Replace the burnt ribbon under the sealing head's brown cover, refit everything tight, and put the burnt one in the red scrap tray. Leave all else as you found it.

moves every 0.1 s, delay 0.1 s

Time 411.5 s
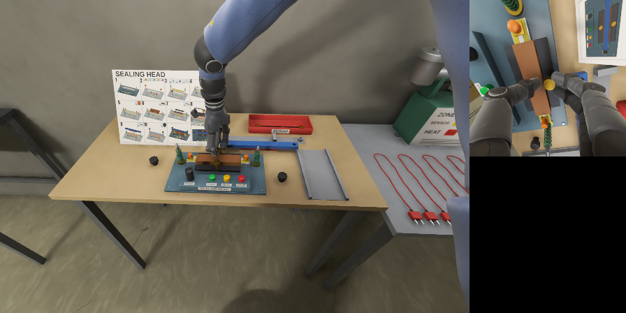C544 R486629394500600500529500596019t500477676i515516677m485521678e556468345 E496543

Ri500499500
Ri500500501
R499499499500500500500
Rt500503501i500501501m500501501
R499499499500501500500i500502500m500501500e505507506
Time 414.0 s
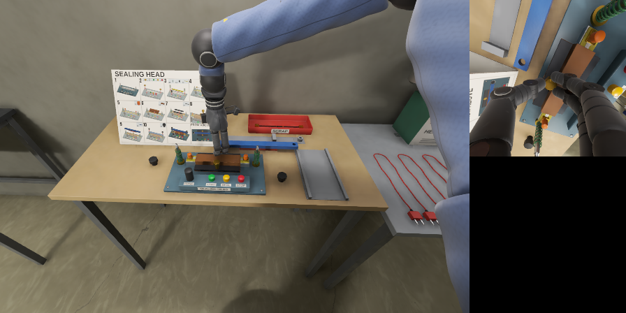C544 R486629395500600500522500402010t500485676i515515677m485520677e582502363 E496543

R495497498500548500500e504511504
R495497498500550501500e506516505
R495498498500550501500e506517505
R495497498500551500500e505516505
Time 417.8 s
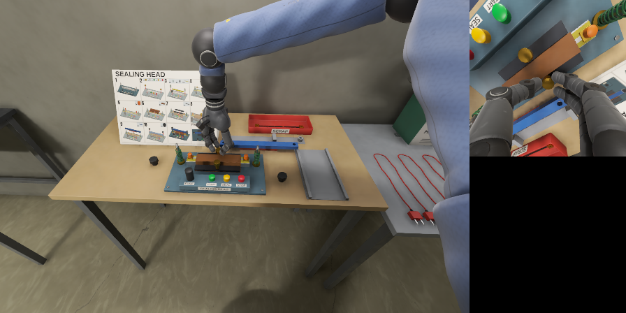C544 R486629394500600500421500561020t500478676i515517677m485523677e584506364 E496543

R499499500500449500500
R499498500501449500500t500502499e493485495
R499499500500449500500
R499499500500449500500e491486495
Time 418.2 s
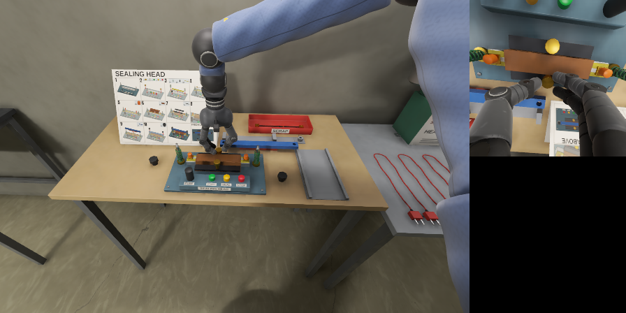C544 R486629394500600500400500490020t500477676i515518677m485521677e581499362 E496543

R498499500500451500500t500502500
R498498500500459500500e492488496
R498498500500468500500
R499499499500478500500
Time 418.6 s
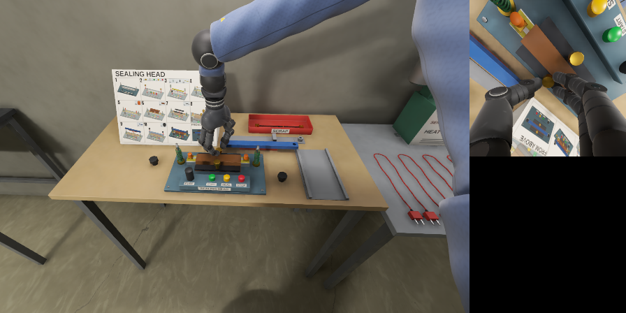C544 R486629395500600500429500429019t500478676i515519677m485521677e577493359 E496543

R499500499500486500500i500498499
hold
R499499499500498500500
hold
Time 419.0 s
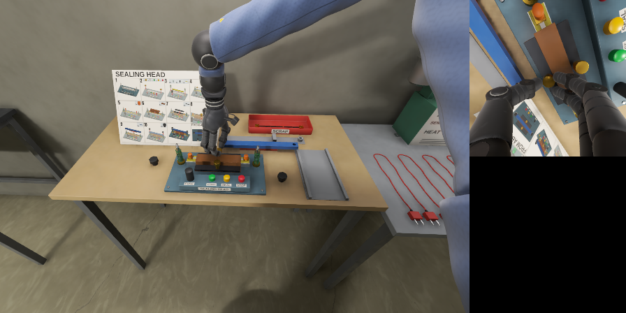C544 R486629395500600500447500415019t500479676i515519677m485521677e576492359 E496543

Ri500497499
Rt500499501i500501501m500497501
R499498499501501500500t500498501
R499498499501503500500m500496501
R499499499500505500500i500501500m500495500
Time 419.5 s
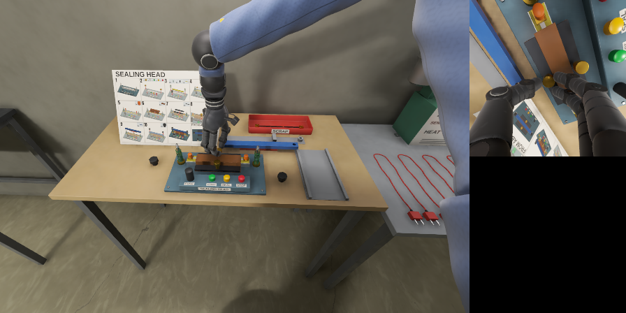C544 R486629395500600500447500415019t500478677i515520678m485519678e576491359 E496543

R500499499500509500500m500495500
R500499499500518500500m500494500e503506502
R500499498500525500500m500495500
R500499498500529500500t500501500i500499500m500499500
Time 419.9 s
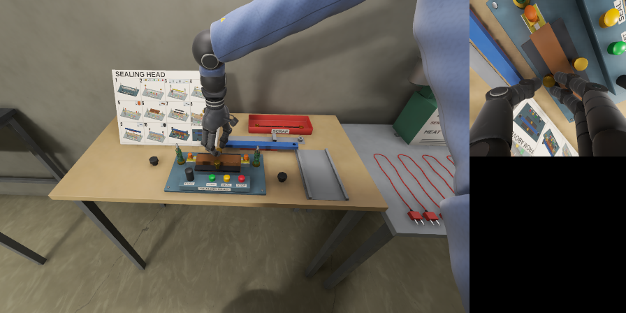C544 R486629395500600500435500424018t500477677i515521678m485514678e577492359 E496543

R500499498500530500500t500510497i500493498m500493497
R500499499500530500500t500518493i500487495m500487494e504509504
R499499498500530500500t500521491i500484494m500483492
R499498497500531500500
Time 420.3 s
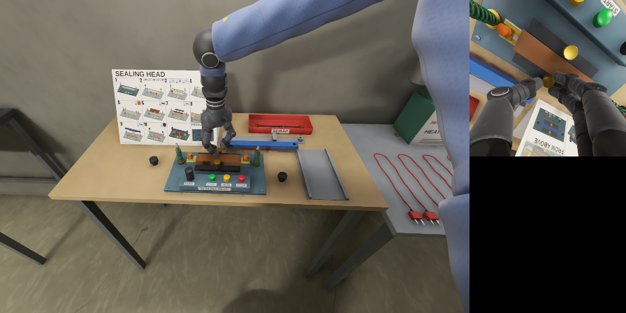C544 R487629395500600500409500458011t500480676i515518677m485511678e580496360 E496543

R499498497500531500500t500520492i500486495m500486494
R499498496500531500500
R498498496500529500500i500486495m500488495e502510504
R498499496499521500500e500507503
